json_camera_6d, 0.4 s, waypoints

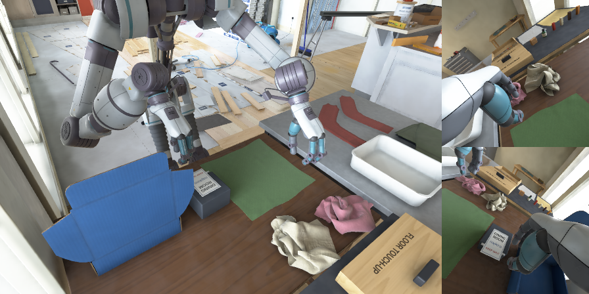R -129 18 858, -2 78 62, 57 52 -63, 36, tips 22 29 153, 30 85 154, 6 87 154. L 261 24 867, -2 79 61, -58 -51 64, 36, tips 22 -29 153, 30 -85 154, 6 -87 154. Base. Camera 736, 3 -79 -61
{"right": {"position": [-0.129, 0.018, 0.858], "rotation": [0.818, -0.341, 0.463, 0.575, 0.518, -0.634], "gripper": 0.036, "thumb": [0.022, 0.029, 0.153], "index": [0.030, 0.085, 0.154], "middle": [0.006, 0.087, 0.154]}, "left": {"position": [0.261, 0.024, 0.867], "rotation": [-0.815, 0.341, -0.468, -0.578, -0.511, 0.636], "gripper": 0.036, "thumb": [0.022, -0.029, 0.153], "index": [0.030, -0.085, 0.154], "middle": [0.006, -0.087, 0.154]}, "base": [0.000, 0.000, 0.000]}

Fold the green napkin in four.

{"right": {"position": [-0.046, 0.029, 0.866], "rotation": [0.818, -0.342, 0.463, 0.575, 0.519, -0.632], "gripper": 0.040, "thumb": [0.022, 0.028, 0.153], "index": [0.030, 0.088, 0.154], "middle": [0.006, 0.089, 0.154]}, "left": {"position": [0.290, 0.018, 0.899], "rotation": [-0.815, 0.340, -0.469, -0.578, -0.513, 0.634], "gripper": 0.039, "thumb": [0.022, -0.028, 0.153], "index": [0.030, -0.088, 0.154], "middle": [0.006, -0.088, 0.154]}, "base": [0.000, 0.000, 0.000]}
